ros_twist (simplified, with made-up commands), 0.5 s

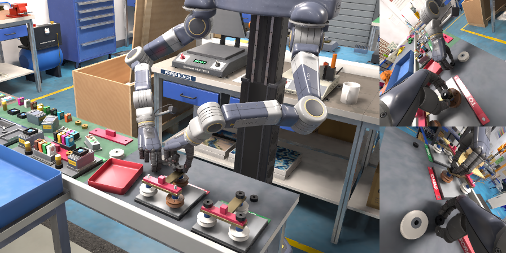R 450 -152 15, 0 0 -100, 66 75 0, 27, tips 15 26 124, 24 69 125, 6 66 125, -10 43 56, -22 42 51. L 513 -1 94, 0 0 -100, 5 100 0, 21, tips 15 -27 125, 24 -64 125, 6 -63 126, -10 -40 66, -21 -39 60. Base. Camera 1419 594 746, -77 -48 -43, -54 84 3

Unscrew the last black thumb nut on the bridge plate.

right_twist: {linear: {x: 0.000, y: 0.000, z: 0.019}, angular: {x: 0.00, y: 0.00, z: 0.00}}
right_gripper: {position: 0.029}
right_thumb: {thumb_x: 0.000, thumb_y: 0.000, thumb_z: 0.000}
right_index: {index_x: 0.000, index_y: 0.000, index_z: 0.000}
right_middle: {middle_x: 0.000, middle_y: 0.002, middle_z: 0.000}
right_ring: {ring_x: 0.001, ring_y: -0.004, ring_z: 0.012}
right_little: {little_x: 0.000, little_y: -0.004, little_z: 0.014}
left_twist: {linear: {x: 0.001, y: 0.000, z: 0.000}, angular: {x: 0.01, y: 0.00, z: 0.31}}
left_gripper: {position: 0.002}
left_thumb: {thumb_x: 0.007, thumb_y: -0.048, thumb_z: -0.020}
left_index: {index_x: -0.005, index_y: 0.026, index_z: -0.008}
left_middle: {middle_x: -0.002, middle_y: 0.024, middle_z: -0.010}
left_ring: {ring_x: 0.000, ring_y: 0.000, ring_z: -0.009}
left_little: {little_x: 0.003, little_y: 0.000, little_z: -0.010}
cmd_vel: {linear: {x: 0.000, y: 0.000}, angular: {z: 0.000}}
